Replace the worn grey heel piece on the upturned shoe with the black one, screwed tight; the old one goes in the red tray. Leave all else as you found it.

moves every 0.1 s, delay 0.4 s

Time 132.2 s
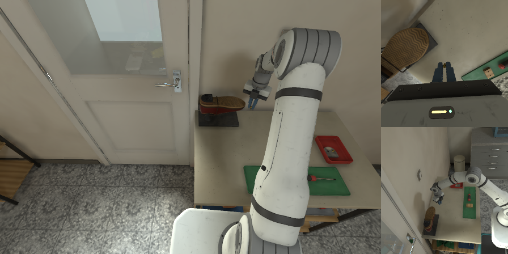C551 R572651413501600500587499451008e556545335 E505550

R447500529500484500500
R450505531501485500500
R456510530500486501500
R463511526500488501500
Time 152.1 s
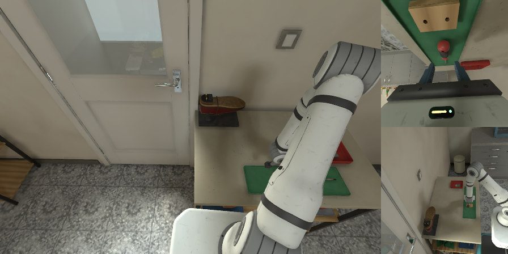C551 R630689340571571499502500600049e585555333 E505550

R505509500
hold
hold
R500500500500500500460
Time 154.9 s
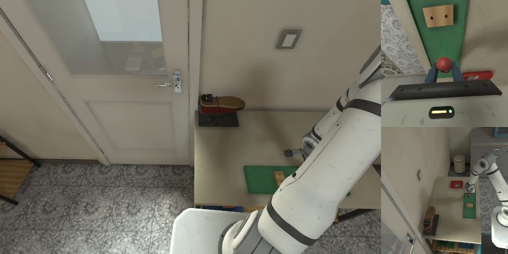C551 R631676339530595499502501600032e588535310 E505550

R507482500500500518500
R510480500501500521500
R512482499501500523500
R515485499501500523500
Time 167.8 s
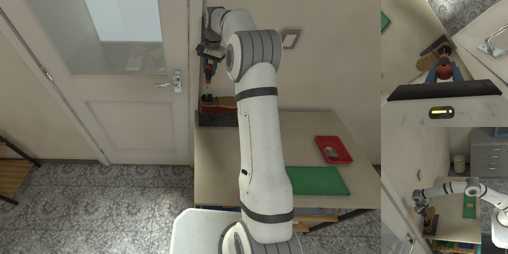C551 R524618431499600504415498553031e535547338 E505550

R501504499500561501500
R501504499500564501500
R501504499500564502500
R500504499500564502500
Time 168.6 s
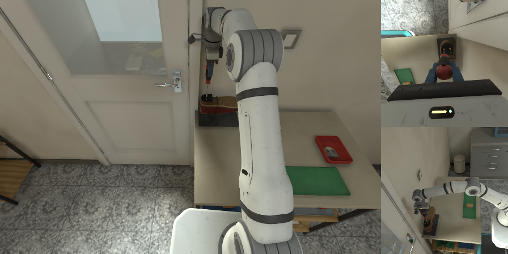C551 R524618430500600504520497598031e535546337 E505550

R498504500500565502500
R498504500500565502500
R498504501500564502500
R499504501500564502500
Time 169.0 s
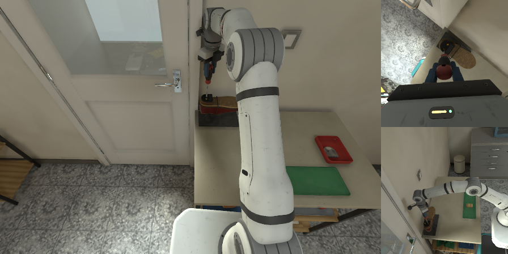C551 R524618430500600504589498546031e535545337 E505550

R499504501500564502500
R499504501500564502500
R499504501500564502500
R499504502500565502500
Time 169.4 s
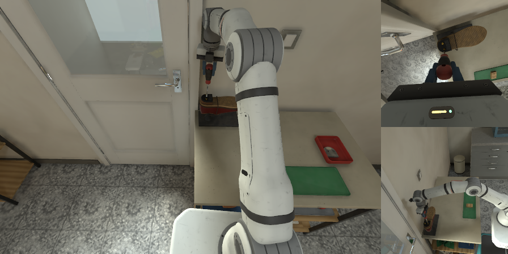C551 R523618430501600504591501459031e535546337 E505550

R499504502500565502500
R500504502500564502500
R500504502501564502500
R501504502501561502500
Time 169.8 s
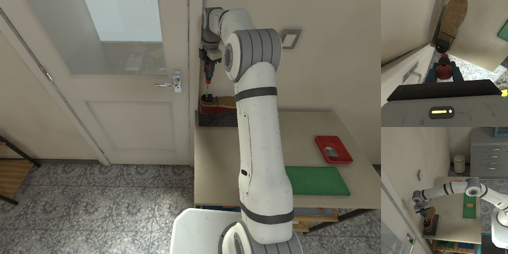C551 R523618430501600503525503403031e534546337 E505550

R501500502500542502500
R501497501500516501500
R500497500500482500500
R499497498501455499500
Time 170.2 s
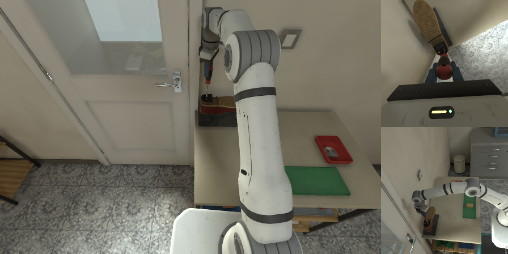C551 R523619431501600503442503419031e534547338 E505550

R499499498501442498500
R500500498500439498500
R500499498499438498500
R501499498500438498500
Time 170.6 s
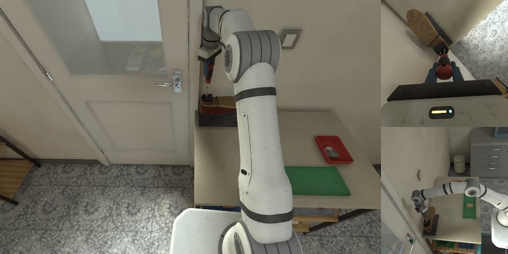C551 R523618431500600503454503411031e535547338 E505550

R501499498500438498500
R502499498500438498500
R502500499499438498500
R502500499499438498500
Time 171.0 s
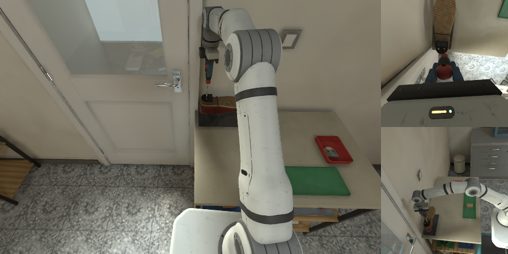C551 R523618430500600504539503408031e534546337 E505550

R502500499500438498500
R502499499500438498500
R502499500500438498500
R501499501500438498500
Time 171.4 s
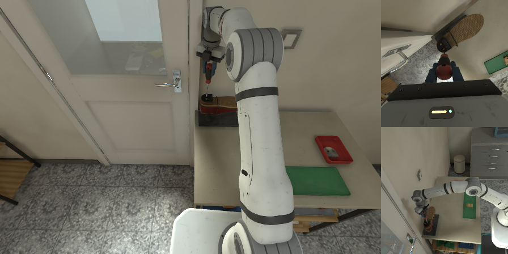C551 R523618430500600503596501472031e535546336 E505550

R501500501500438498500
R501499501500438498500
R501499502500438498500
R500500502500438498500
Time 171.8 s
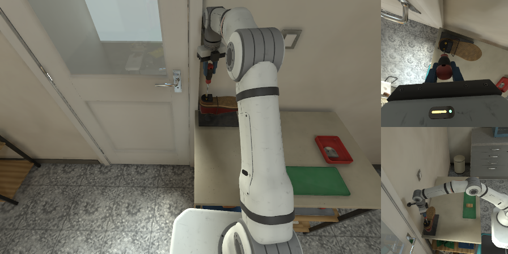C551 R524618430500600504583498556031e535545336 E505550

R500500501500438498500
R499499501500437498500
R499500501500437498500
R499502502500441498500
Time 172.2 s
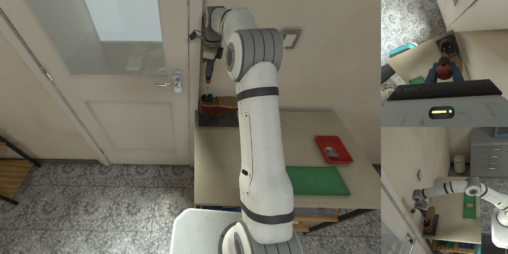C551 R524618430500600504509496599031e535546337 E505550

R499504501500457499500
R499505501500475499500
R500505500
R500504500500497500500
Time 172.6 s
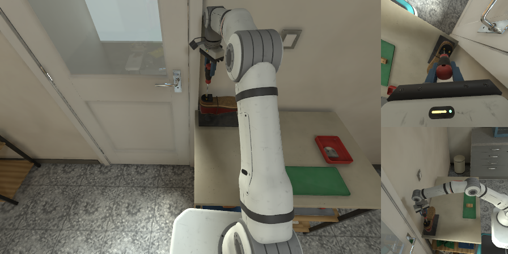C551 R524618431500600504430498571031e535547338 E505550

hold
R500504501500500500500
R500504500500505500500
R501504500500525500500
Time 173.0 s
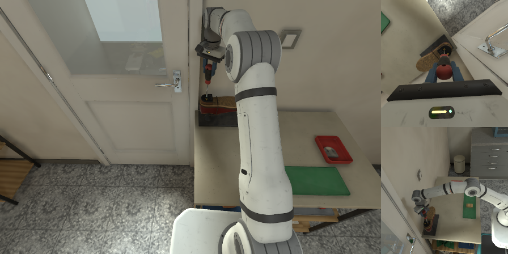C551 R524619431500600504415498553031e535547338 E505550

R501504500500548501500
R501504499500561502500
R501504499500564502500
R501504498500564502500
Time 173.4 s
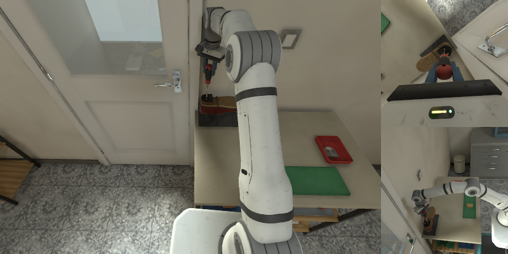C551 R524618431500600503423498563031e535547338 E505550

R500504498500564502500
R499504498500564502500
R499504499500564501500
R499504499499565502500
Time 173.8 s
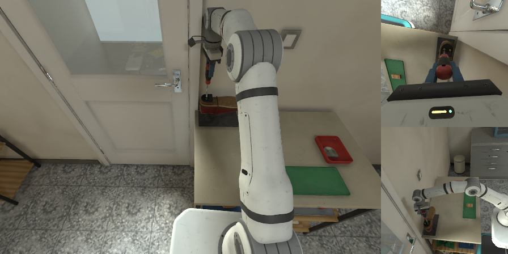C551 R524619431500600504498496600031e535546338 E505550

R499504499500565502500
R499504499500564502500
R498504500500564502500
R498504501500564502500
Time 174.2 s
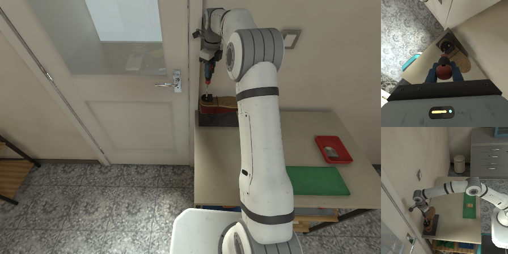C551 R524619430500600504577497564031e535546337 E505550

R498504501500564502500
R499504501500564502500
R499504501500564503500
R499504502500565503500
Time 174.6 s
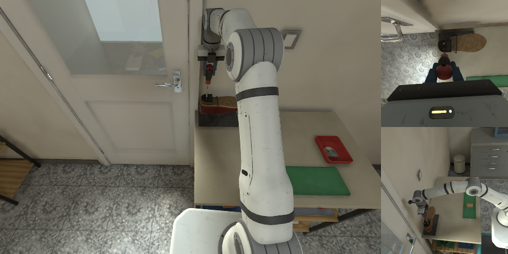C551 R523619430501600504598500480031e535546337 E505550

R499504502500565502500
R499504502500564502500
R500504502501564502500
R501504502501564502500
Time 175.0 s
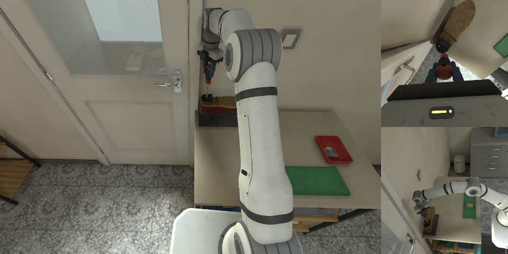C551 R523619430500600503546503411031e534546337 E505550

R501503502500561502500
R501500502500542502500
R500497501500517501500
R500497500501483500500
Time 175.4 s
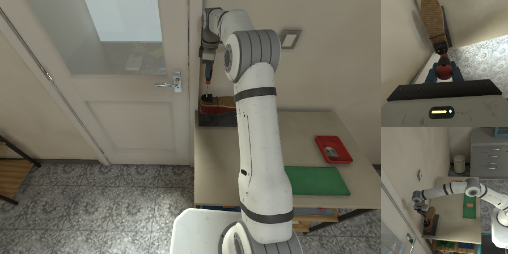C551 R523619431500600503460503409031e534547338 E505550

R499498498501455499500
R500499498501441498500
R500499498500438498500
R500499498499438498500
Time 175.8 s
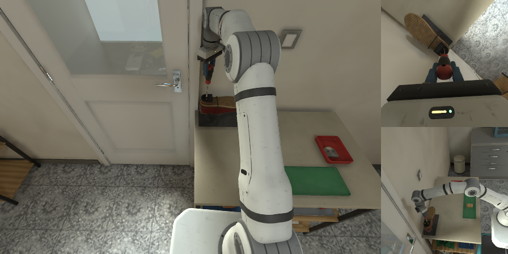C551 R523618431500600503437502422031e535547338 E505550

R500500498499438498500
R501500498500438498500
R501500498500438498500
R502499498500438498500
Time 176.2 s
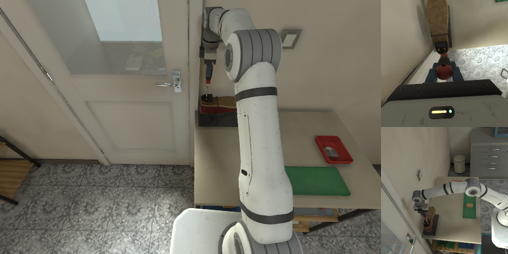C551 R523618430500600503518503402031e535546337 E505550

R502499499500438498500
R502499500500438498500
R502499500500438498500
R502499500500438498500
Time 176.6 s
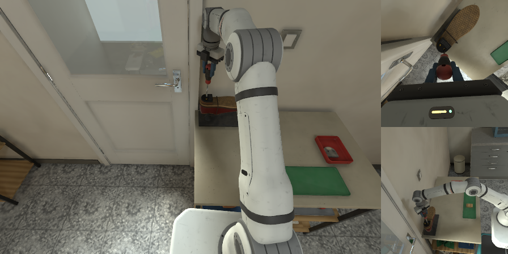C551 R523618429500600504587501451031e535546336 E505550

R502499501500438498500
R501500501500438498500
R501500501500438498500
R500500501500438498500
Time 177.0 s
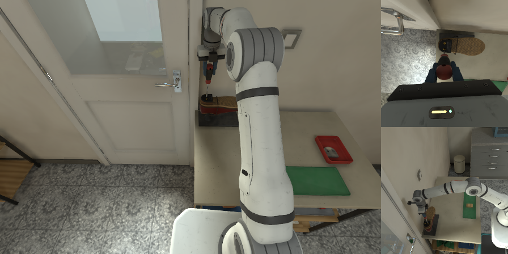C551 R524618430500600504593498537031e535545336 E505550

R500499502500438498500
R500499502500438498500
R499500501500438498500
R499501501500438498500
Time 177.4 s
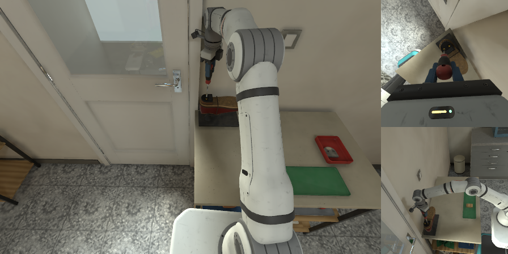C551 R524618430500600504531496595031e535546337 E505550

R499502501500441498500
R499503501500456499500
R500505500500475499500
R500504500500489500500
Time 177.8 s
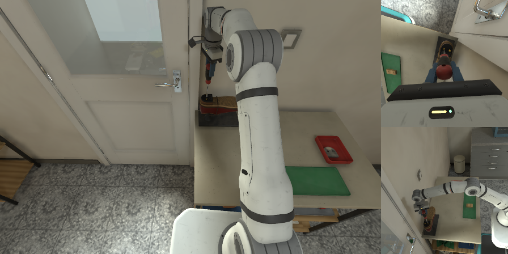C551 R524618431500600504446497584031e535547338 E505550

hold
R500504501500500500500
hold
R500504500500505500500
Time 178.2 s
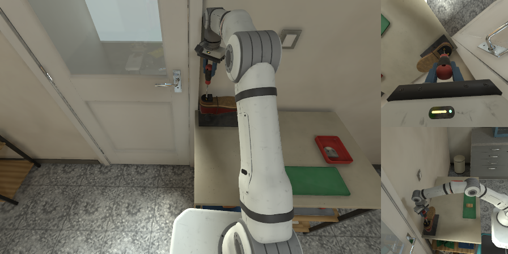C551 R524619431500600504415498553031e535547338 E505550

R501504500500525500500
R501504500500548501500
R501504499500561502500
R501504499500564502500
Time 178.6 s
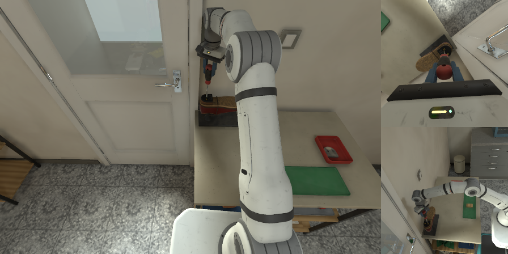C551 R524619431500600503416498555031e535547338 E505550

R501504498500564502500
R500504498500564501500
R500504498500564501500
R499504498500565502500
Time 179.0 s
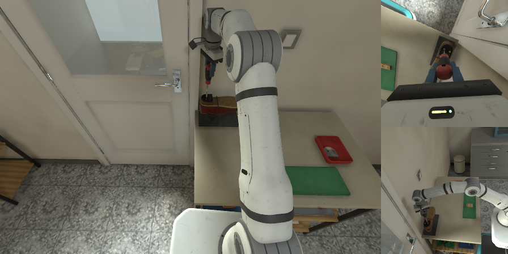C551 R524619431500600504476496597031e535547338 E505550

R499504499500565502500
R499504499500564502500
R498504500499564502500
R498504500500564502500
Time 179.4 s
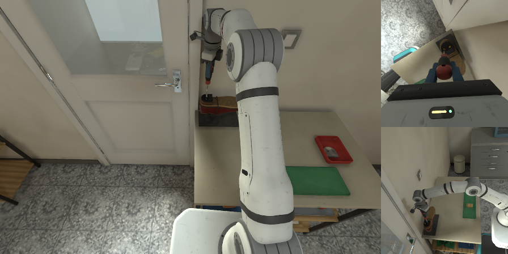C551 R524619430500600504561497579031e535546337 E505550

R498504500500564502500
R498504500500564502500
R499504501500564503500
R499504501500564503500
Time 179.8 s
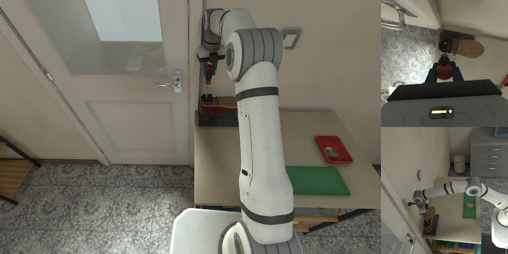C551 R523619430501600504600499503031e535546337 E505550

R499504502500565503500
R499504502500565502500
R499504502500564502500
R500504502500564502500
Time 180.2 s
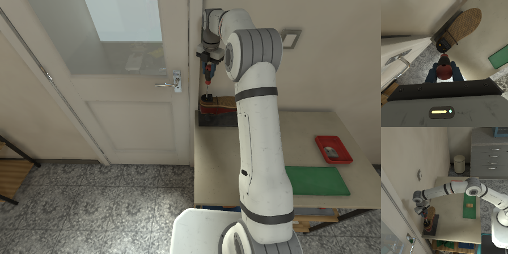C551 R523619430500600504565503424031e534546337 E505550

R500504502500564502500
R501504502500561502500
R501500502501542502500
R500497501501517501500
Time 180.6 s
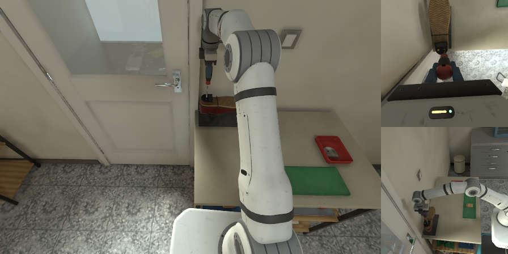C551 R522619431501600503481503402031e534547338 E505550

R500497500500483500500
R499497499500455499500
R500499498500441498500
R500500498500438498500
